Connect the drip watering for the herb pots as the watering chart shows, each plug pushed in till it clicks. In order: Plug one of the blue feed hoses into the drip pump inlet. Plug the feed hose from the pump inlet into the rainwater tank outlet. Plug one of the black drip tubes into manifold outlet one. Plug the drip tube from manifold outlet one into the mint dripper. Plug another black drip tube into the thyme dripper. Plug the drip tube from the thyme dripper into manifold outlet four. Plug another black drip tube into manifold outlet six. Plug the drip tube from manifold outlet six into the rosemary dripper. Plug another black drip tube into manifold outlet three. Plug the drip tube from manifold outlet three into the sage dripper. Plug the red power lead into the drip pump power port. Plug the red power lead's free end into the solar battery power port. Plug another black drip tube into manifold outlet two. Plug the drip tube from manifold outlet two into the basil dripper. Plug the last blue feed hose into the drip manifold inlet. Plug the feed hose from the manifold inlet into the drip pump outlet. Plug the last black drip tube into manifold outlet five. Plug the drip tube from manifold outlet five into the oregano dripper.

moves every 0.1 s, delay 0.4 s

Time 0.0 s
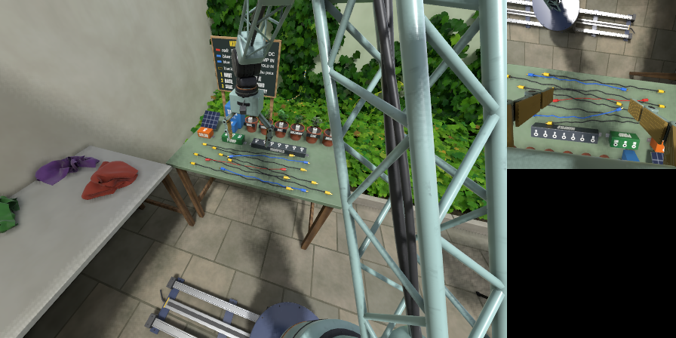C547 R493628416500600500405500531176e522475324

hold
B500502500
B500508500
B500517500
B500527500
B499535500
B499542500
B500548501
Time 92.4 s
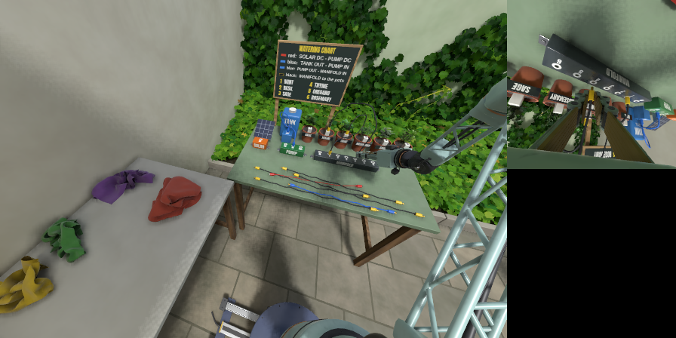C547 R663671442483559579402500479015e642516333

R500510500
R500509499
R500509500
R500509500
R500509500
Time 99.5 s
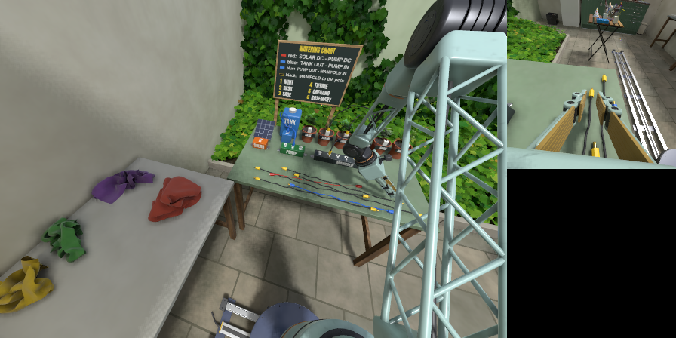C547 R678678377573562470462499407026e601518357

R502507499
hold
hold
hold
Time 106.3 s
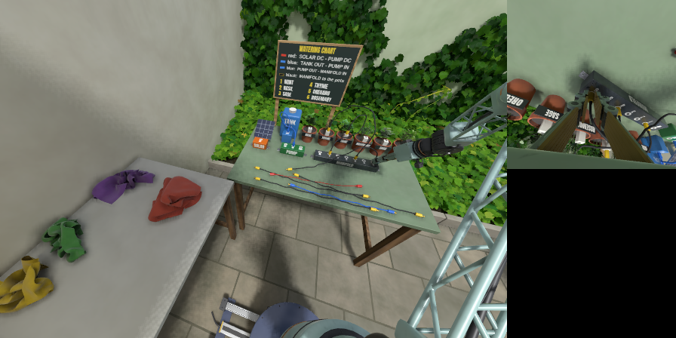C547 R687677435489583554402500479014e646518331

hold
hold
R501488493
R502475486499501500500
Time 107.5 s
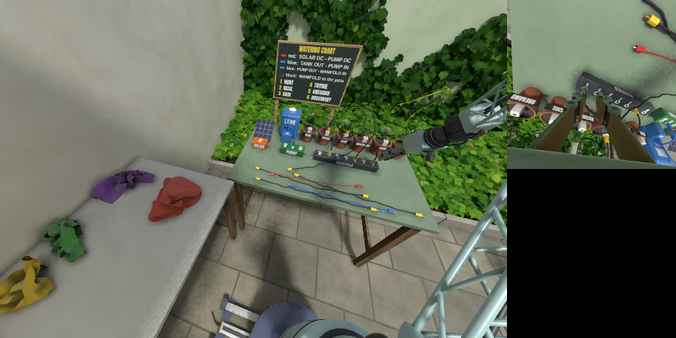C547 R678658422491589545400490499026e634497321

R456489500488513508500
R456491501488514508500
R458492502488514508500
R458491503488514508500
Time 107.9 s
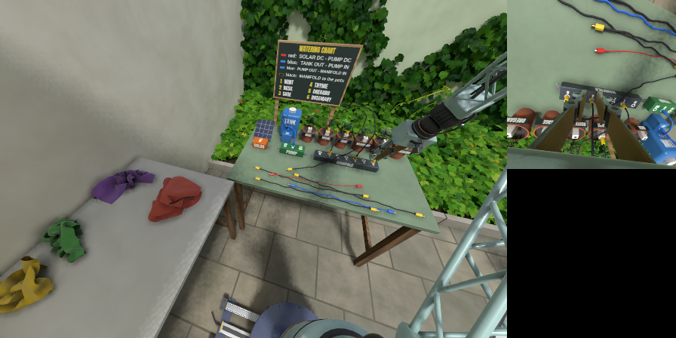C547 R660652418490594534404481522026e621488322

R458492504488514508500
R458494504489514508500
R458496506489514509500
R458497506489514509500
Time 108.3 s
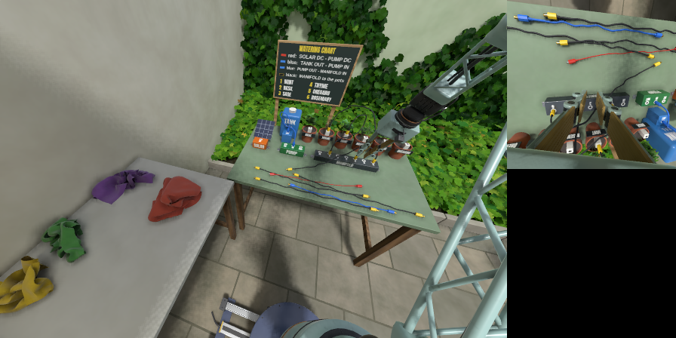C547 R644648419486596523412478543026e613486324

R459499508489514508500
R459501509489514508500
R459504511490514509500
R459506512490514509500
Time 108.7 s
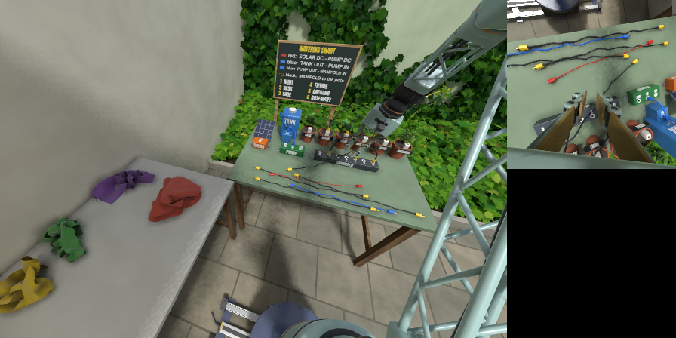C547 R626645421480597511427477564026e604486329

R458507513490514509500
R457509514490514509500
R457511514490515509500
R456513514490515508500
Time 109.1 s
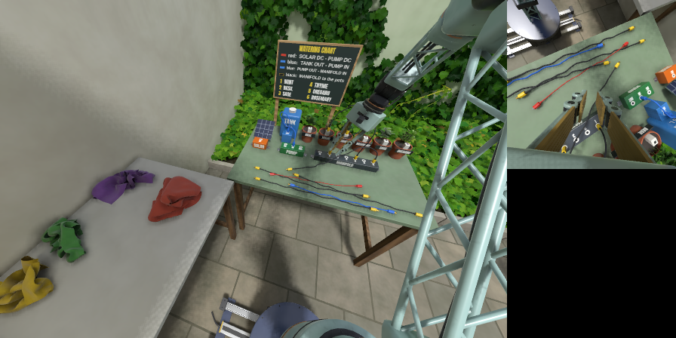C547 R606646425470595500448483583026e597492339

R457519514491514508500
R459525511492513508500
R472526507495510507500
R484523503498505504500
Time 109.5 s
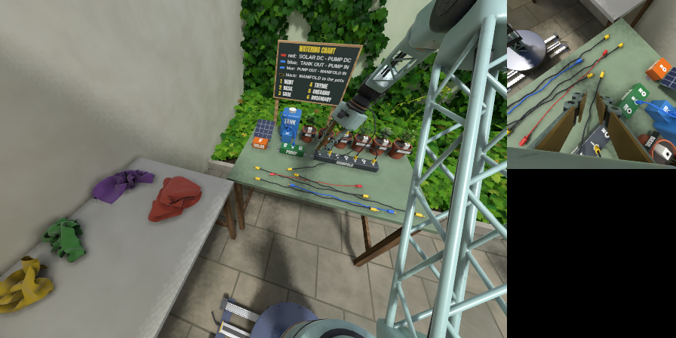C547 R587650431460591493469493595026e593501348

R494516500
R498510500
R500505500
R500503500
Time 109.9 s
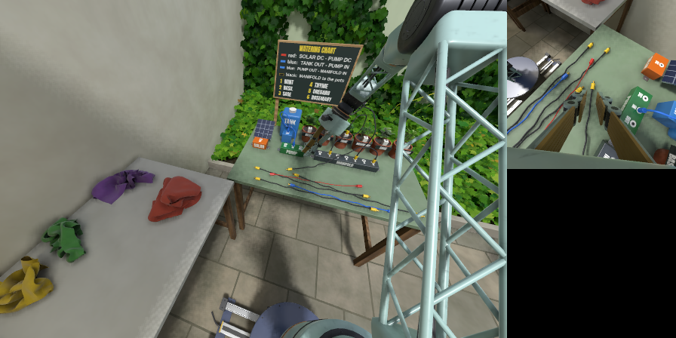C547 R575660434452587490482501598026e590510356

hold
hold
hold
R494508499499501505500
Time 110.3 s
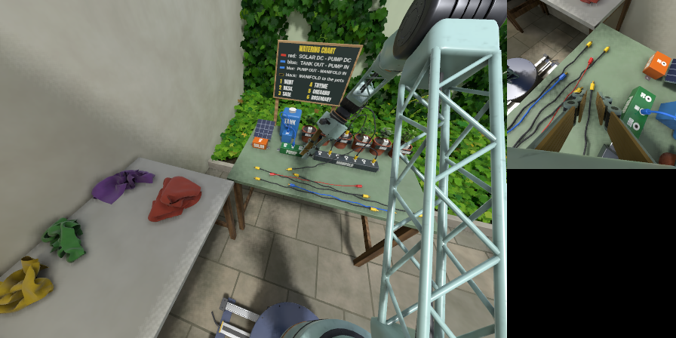C547 R574663434451587491482500598026e591512356

R489516498498501511500
R487523499498501515500
R486523498498502517500
R486525498498502518500
R487526498498502519500
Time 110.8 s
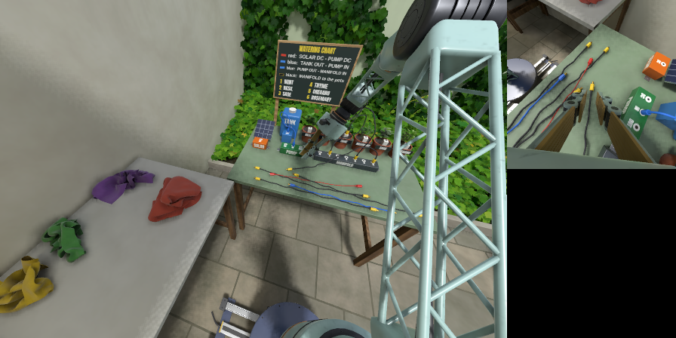C547 R572665434447585491483500599026e593516359

R487526498498502519500
R487527498498503518500
R490524498498502512500
R494519499500501507500
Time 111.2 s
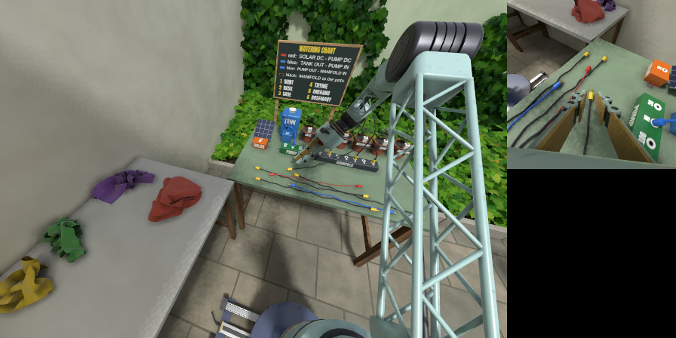C547 R566675433430570489485500599026e601534366

R496512499
R498509499
hold
hold
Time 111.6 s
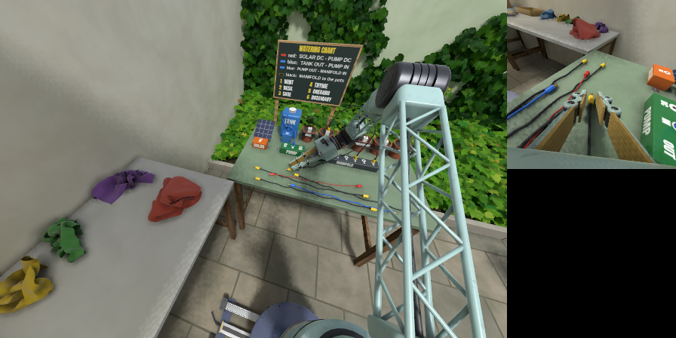C547 R562685432417555488487501599026e605548370

hold
R500500500500500500474
hold
hold
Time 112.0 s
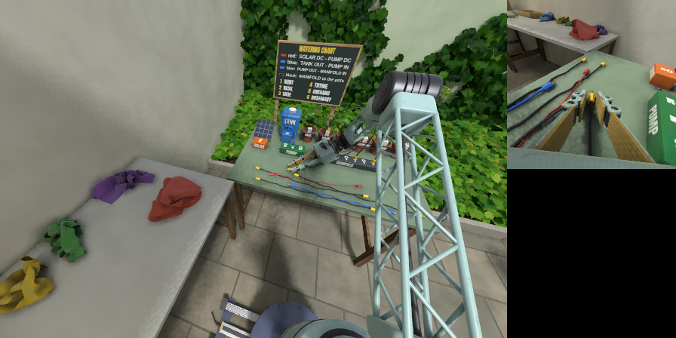C547 R561689432416553489487500599026e606553371

hold
hold
hold
hold
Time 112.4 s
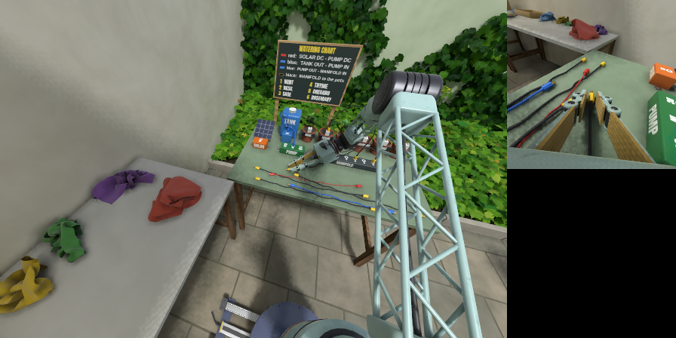C547 R561689432416553489487500599020e607553371

hold
R500487501500500498500
R503474501501499497500
R511462500503498493500
R521458500504497491500
R532460497504496490500
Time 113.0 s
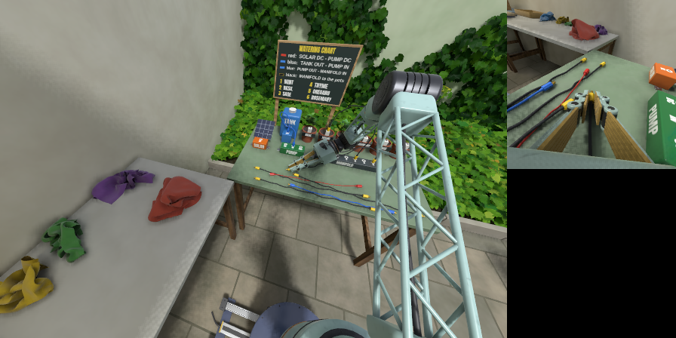C547 R561689432416553489487500599014e606553371

R540467497504495489500
R545473497504495489500
R547475497504495488500
R547477496504496487500
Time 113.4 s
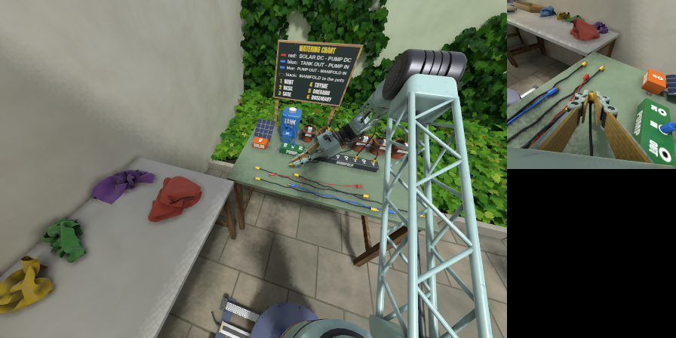C547 R566674433420560491486496599014e605537366

R547478496505496486500
R548479495505495486500
R548478495505495485500
R546478496505495485500
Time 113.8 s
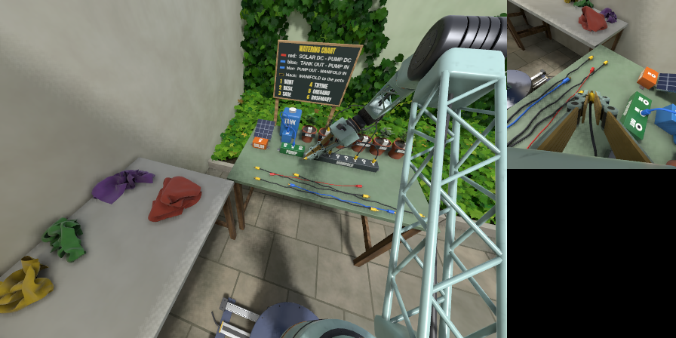C547 R586660431433574492478492597014e609519355

R546478496506495485500
R546480496506495484500
R546479495506496484500
R546479494506496484500
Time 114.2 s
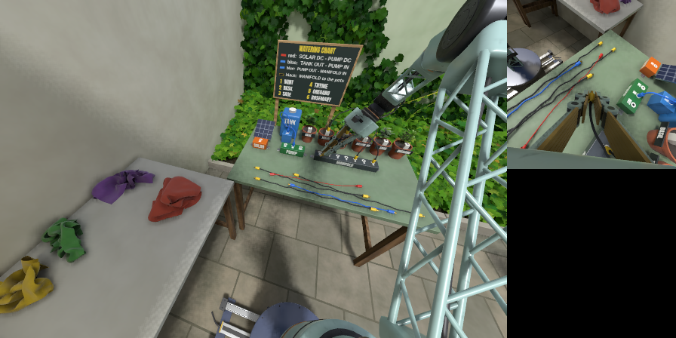C547 R607651429448585495471488595014e610507346

R546479494505495484500
R546480495505495484500
R546480495506496484500
R546481496506496484500
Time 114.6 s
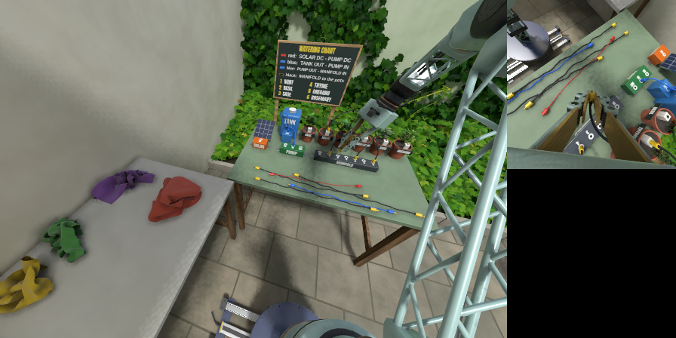C547 R624643427464593500463486592014e610499339

R546481499506496484500
R544484508506496484500
R541487517506496485500
R535492529506496485500
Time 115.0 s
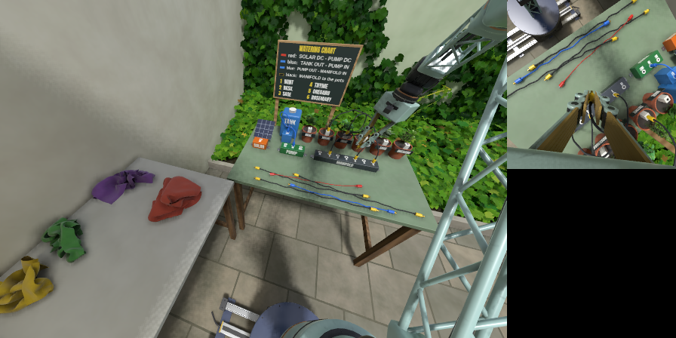C547 R646633424486599508453486587014e609487328

R528497538506496485500
R520501545507496484500
R515503549507497484500
R512507550507497485500
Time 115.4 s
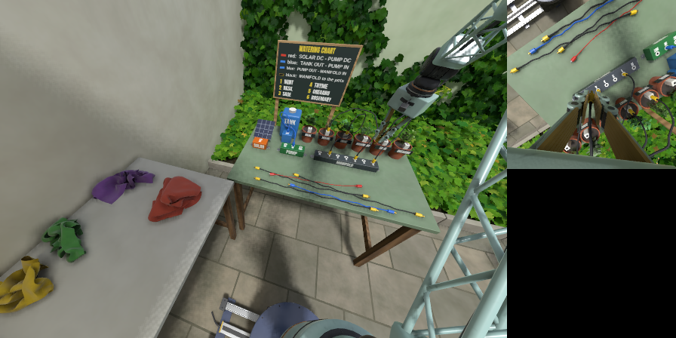C547 R664626429504599516445489583014e610486326

R511509550507496486500
R512517547508496487500
R511525543508497487500
R508537534507497488500
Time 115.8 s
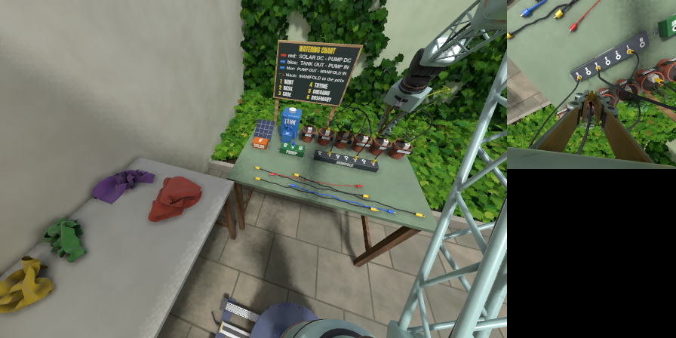C547 R672626448522595524439494579014e607493335

R504542524507497490500
R503537515505498493500
R502526508
R501514503
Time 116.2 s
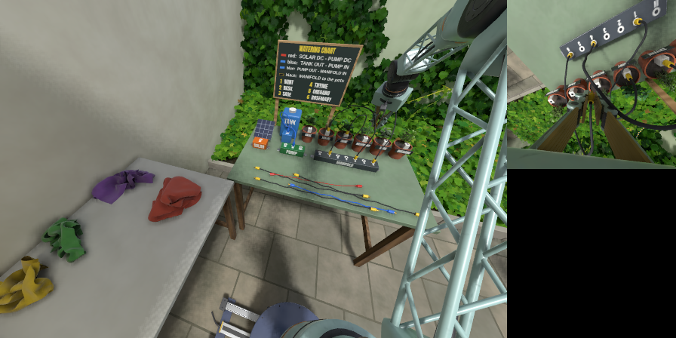C547 R677635467535588532435499576014e605505346

R501508501
R500505501
R500504501
hold
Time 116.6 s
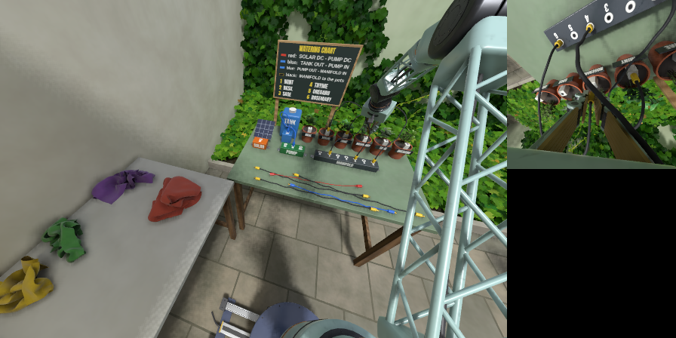C547 R678648472541583537433500574014e606512351

hold
hold
R501504500
R501508500
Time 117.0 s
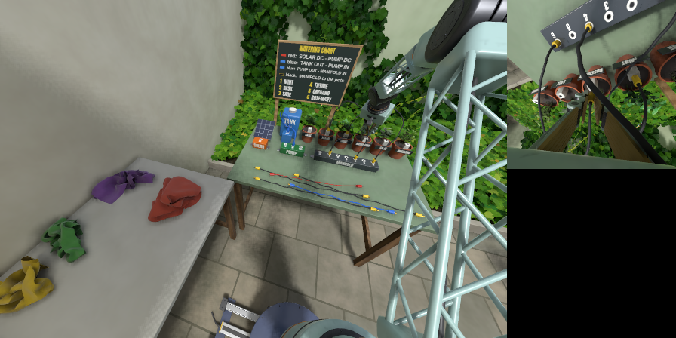C547 R678650473541583537433500574014e606513352

R501510501
R501509500
R500508500
R500509500
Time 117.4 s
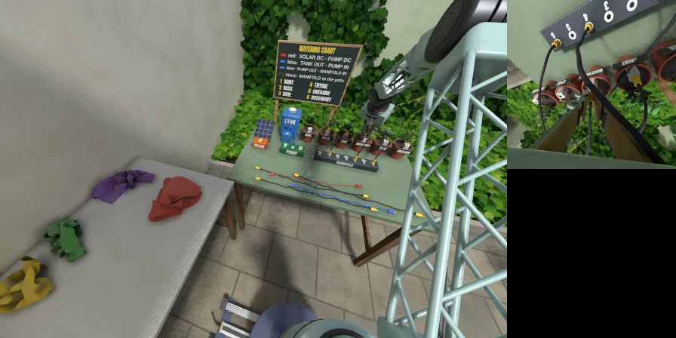C547 R678651473541584537433500574014e606514352

R500509500
R500509500
R501510500
R501510500
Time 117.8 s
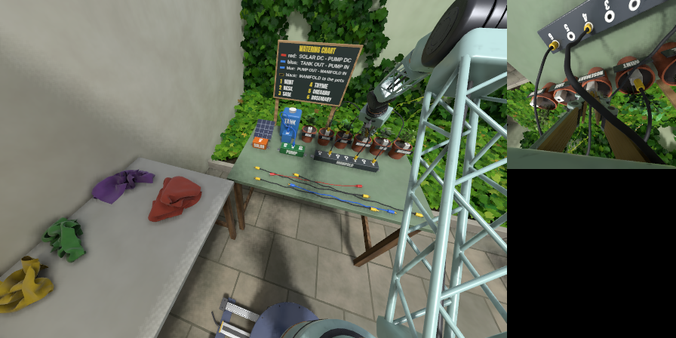C547 R678654473541583537433500574014e607515353

hold
R500507500
hold
hold
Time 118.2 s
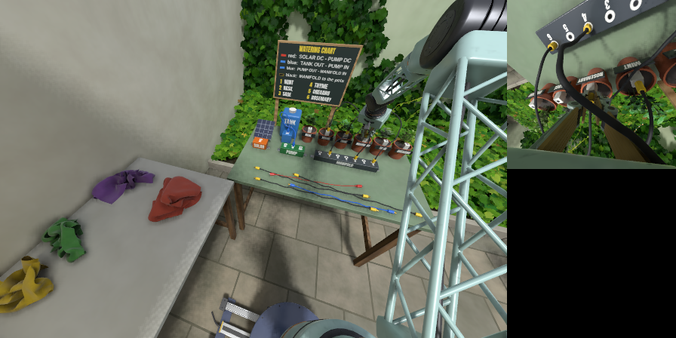C547 R678656473541583537433500574014e607516354

R501504500
R501502500499500501514
R501502500500500500511
R500502500500500500500
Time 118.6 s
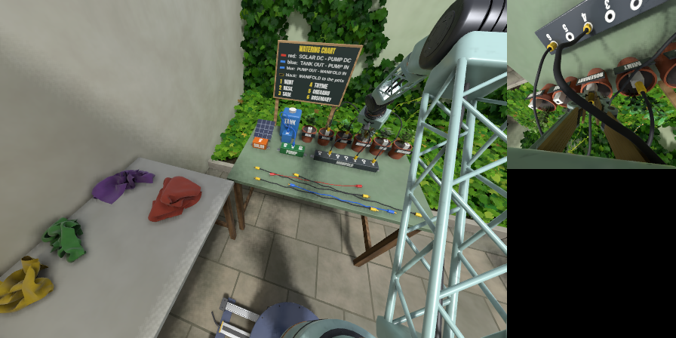C547 R678656473542583538433500574014e607516354

hold
hold
hold
hold
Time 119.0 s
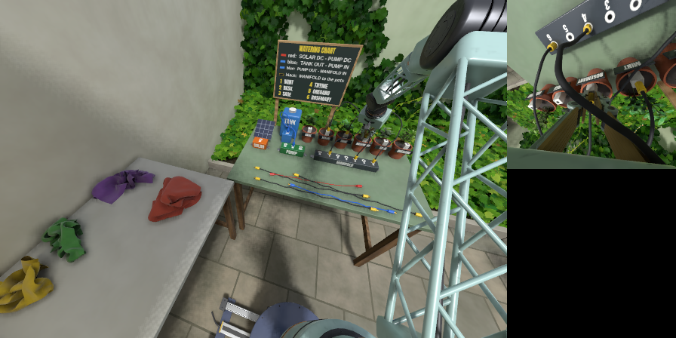C547 R678656473541583537433500574015e607516354

hold
R496488496
R491474491499499499500
R487459487495495499500
R486455486490490499500
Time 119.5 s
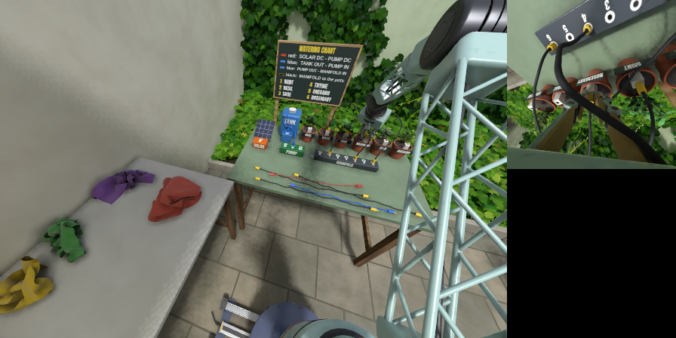C547 R678657473541584537433500574026e607516354

R486453485487488499500
R486453484486487499500
R487460480485487499500
R488467473485487498500
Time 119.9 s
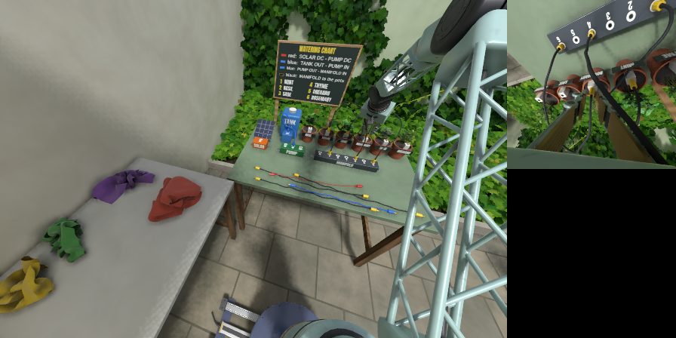C547 R674642468540585535427506568026e603505347

R489475466486487498500
R491482462485487499500
R492488460485487499500
R492492461485487499500
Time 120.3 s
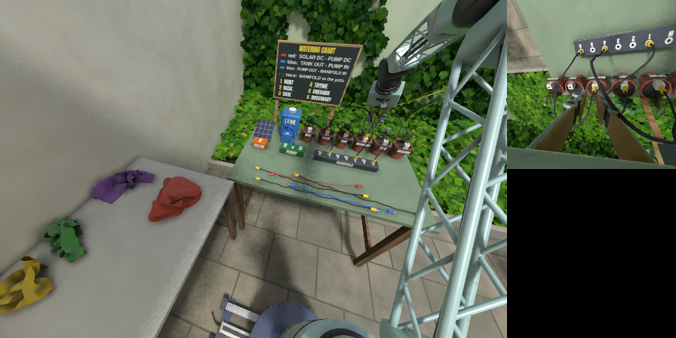C547 R668624459537589526416520550026e599494340

R493493460485487498500
R494494461485487498500
R495498461484488499500
R496500462484488499500
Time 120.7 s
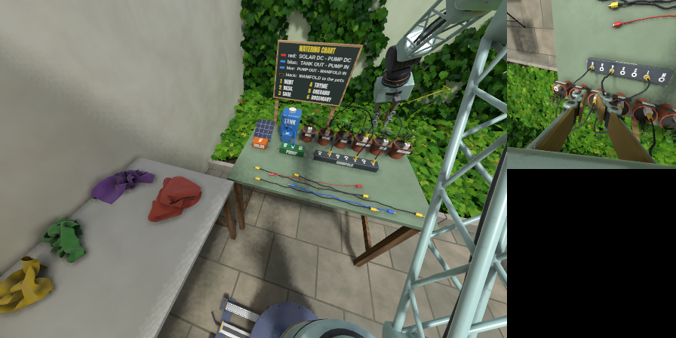C547 R665618442535592516409530527026e596485332

R498505463484487498500
R499507463485487498500
R501510465485488498500
R504513465485488498500
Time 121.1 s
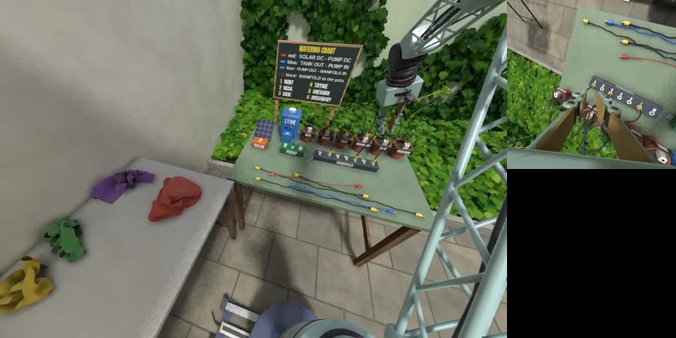C547 R663616428536593506407536505026e594480327

R505517467485487498500
R506520468485487498500
R507521470485488498500
R508522470485488498500
